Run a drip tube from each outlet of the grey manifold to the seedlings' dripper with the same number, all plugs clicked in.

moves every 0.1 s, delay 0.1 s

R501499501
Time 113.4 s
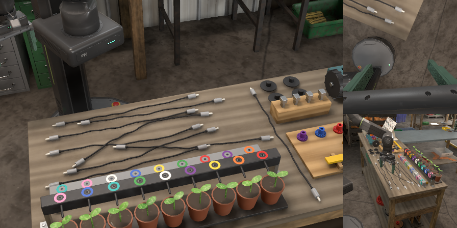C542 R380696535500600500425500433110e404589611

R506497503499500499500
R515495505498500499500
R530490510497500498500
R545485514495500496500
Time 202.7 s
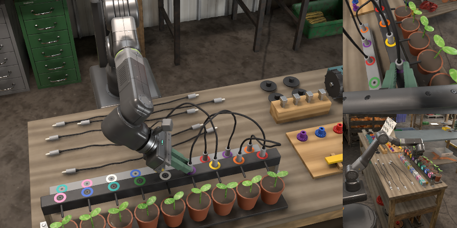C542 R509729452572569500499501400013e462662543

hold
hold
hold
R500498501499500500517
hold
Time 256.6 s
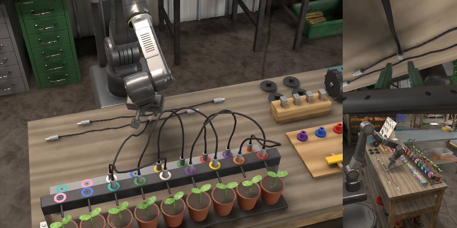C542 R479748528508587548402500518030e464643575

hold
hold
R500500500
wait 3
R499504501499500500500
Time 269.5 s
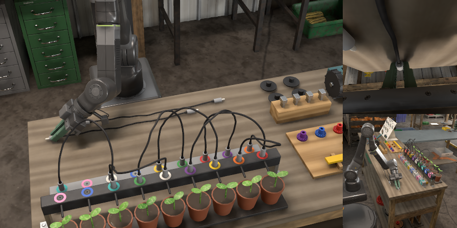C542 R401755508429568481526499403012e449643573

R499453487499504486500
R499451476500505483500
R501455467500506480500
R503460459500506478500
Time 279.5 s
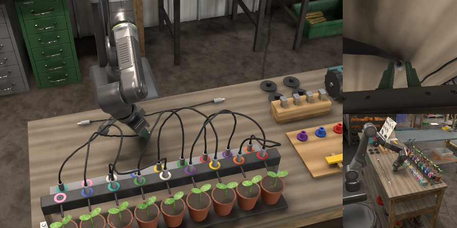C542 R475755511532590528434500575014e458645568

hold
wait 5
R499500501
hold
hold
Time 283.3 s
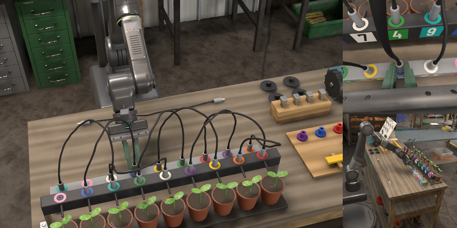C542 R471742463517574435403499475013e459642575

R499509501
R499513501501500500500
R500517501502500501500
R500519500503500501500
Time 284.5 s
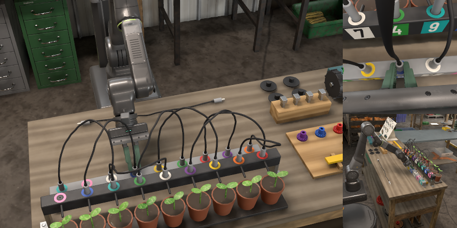C542 R471745463517574435403499474013e460643573

hold
hold
R499498501500500500517
hold
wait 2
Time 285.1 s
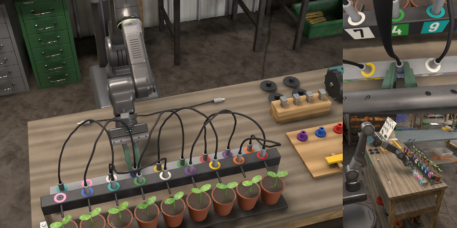C542 R471745463517575436403500474018e460643573

hold
hold
R500499503
R498493509501499502500
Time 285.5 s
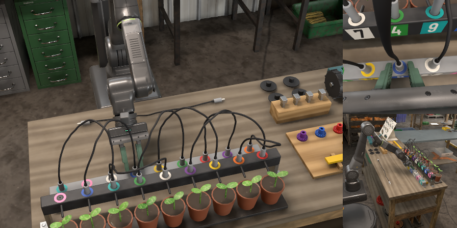C542 R471745463517575435403500475030e460643574

R495487518502497505500
R489486529506492510500
R482489536510487516500
R478497535512484519500
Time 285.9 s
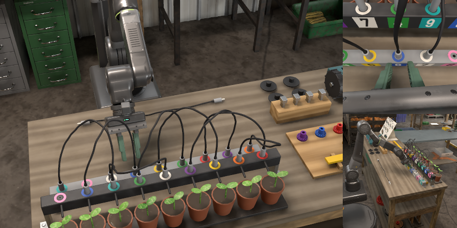C542 R466740474512582443408488463030e457639584

R476505531513483520500
R475510529514483521500
R475510529514483522500
R475509529514483522500
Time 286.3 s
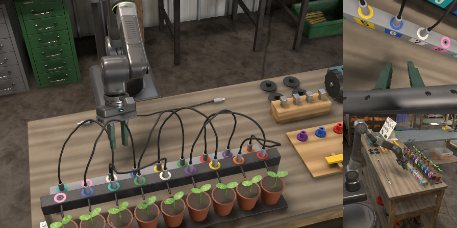C542 R455743487497592461427472438030e456638587

R476508529514483522500
R476508530513483521500
R476506530513483521500
R476503530513483521500
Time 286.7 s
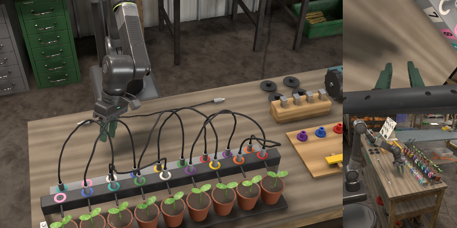C542 R445746499475594476456467416030e456638588

R477501530514483521500
R477498531514483522500
R477496531513483522500
R477494531513483521500
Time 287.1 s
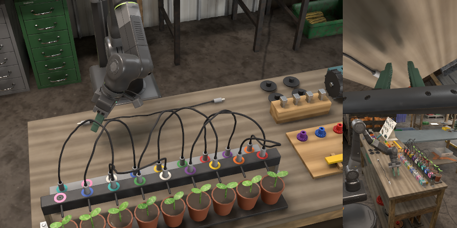C542 R434745512451585484490476403030e456637592

R477493530513483521500
R480498528513484520500
R483506524511485518500
R490512515508490513500
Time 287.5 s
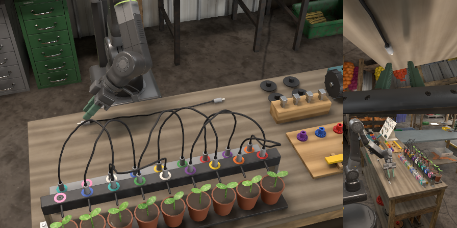C542 R425745524431571483519495402030e456637594

R496514506504495506500
R499510501
R500503500500500501500
hold
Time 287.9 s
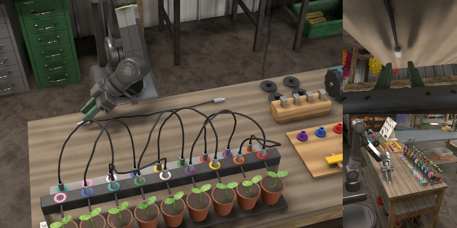C542 R424749525428567483523500403030e457638590

hold
R500505501500500499500
R499511501
R499514501
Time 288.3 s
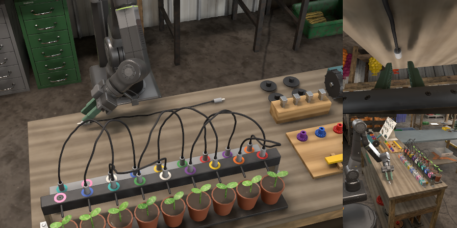C542 R424750525428567483523500403030e458638589

R500514501
R500511501
R500508501
hold
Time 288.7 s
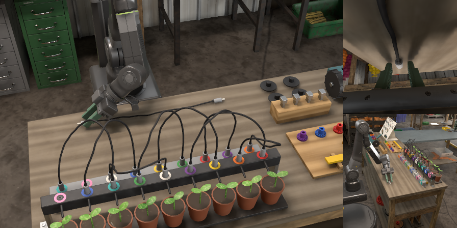C542 R424756525428567483523500403030e459640584

hold
hold
R500500501500500499470
hold
R500499500500500500500
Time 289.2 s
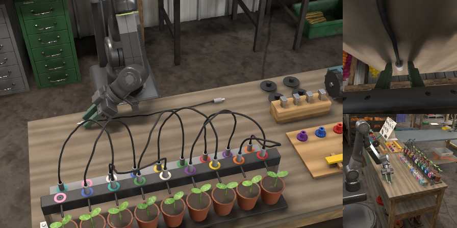C542 R424756526428568483523500403030e459640583

hold
hold
hold
hold
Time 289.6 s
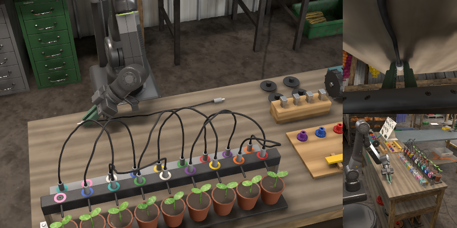C542 R424756525428567483523500403012e459640583

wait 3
R499489501500501498500
R498477499499502495500
R494462490498504490500
R489453479497506485500
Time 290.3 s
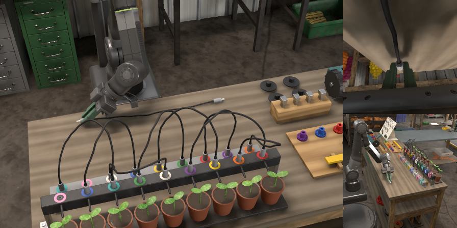C542 R424750525432571484521498402012e455637593

R484453467497507482500
R481457459497508481500
R480461453497508480500
R480463451496508479500
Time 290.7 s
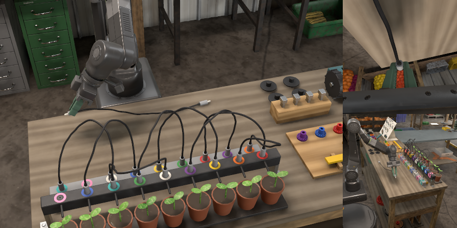C542 R417730510452587487508490401012e451636596

R481466448496508479500
R482470446496508478500
R484476442495508478500
R486480439495508478500
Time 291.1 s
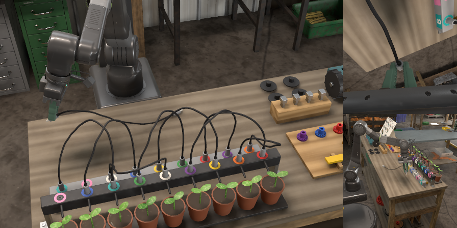C542 R409717487481597487492485401012e445641578

R489488436496508477500
R493495434495509477500
R500501433495510476500
R510503435495510475500
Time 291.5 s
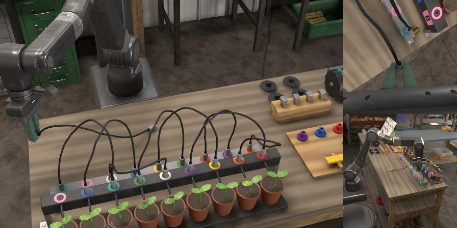C542 R405713459513598482474486404012e434656551

R525506439494510473500
R538507447494511472500
R542512463495510475500
R537517479496508480500
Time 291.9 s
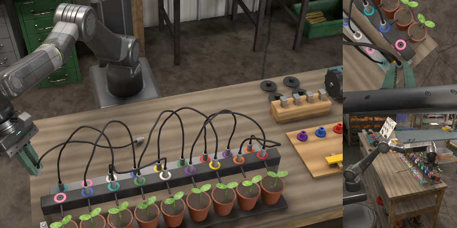C542 R415716436542587474458493409012e429669537

R523516491497506486500
R510514498498503493500
R503508501499501497500
R502502501500501499500
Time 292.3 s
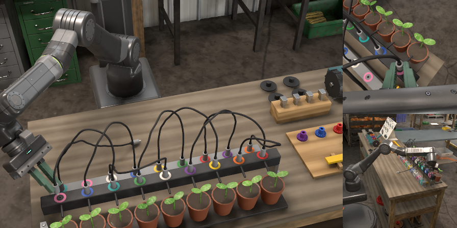C542 R425724430558574466450500413012e428670536

hold
hold
hold
hold
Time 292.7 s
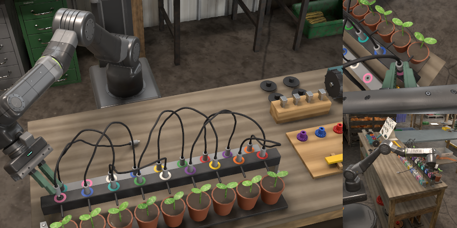C542 R425724430558574466449500414012e428670536

R501498502
R502498502
hold
R501499501
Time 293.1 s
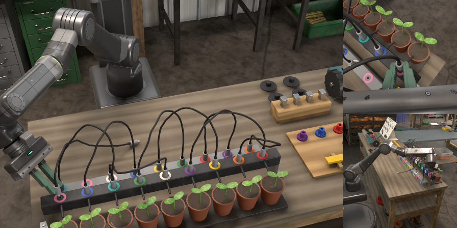C542 R425724431558574466449500414012e428670537

hold
hold
hold
hold
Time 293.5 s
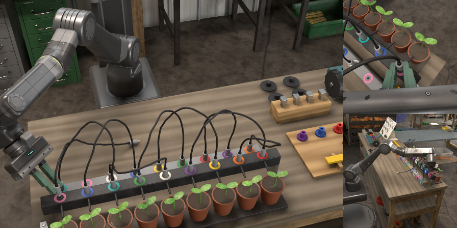C542 R425724430558574466449500414012e428670536

hold
R501502501
R500504501
R500505502
R501504502
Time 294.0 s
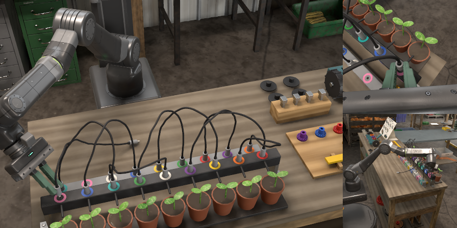C542 R425725430558574466449500414012e428670536

R501506501
R501509501
R500513501501500501500
R501517501
